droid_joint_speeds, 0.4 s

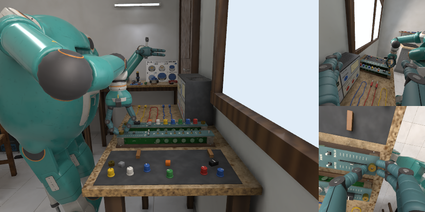R joints 58 55 -64 137 -112 94 76, 276 -151 60, 1 0 -100, -97 -24 -1, 18, tips 0 -18 145, 12 17 146, -12 17 147. L joints 19 38 37 111 -60 91 -128, 368 293 339, 29 -96 -7, -96 -29 4, 126, tips 0 75 145, 12 -74 147, -12 -74 147. Torso joints 485. Base. Camera 425 -809 314, -1 97 -25, 100 1 -2

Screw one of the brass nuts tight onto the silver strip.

[0.23, 0.07, -0.25, 0.01, 0.05, -0.20, -2.10, 0.85, 0.000, -0.002, 0.000, 0.000, 0.000, 0.000, 0.000, 0.000, 0.000, 0.00, 0.00, 0.00, 0.00, 0.00, 0.00, 0.00, 0.00, 0.000, 0.000, 0.000, 0.000, 0.000, 0.000, 0.000, 0.000, 0.000, 0.000, 0.000, 0.000, 0.000]
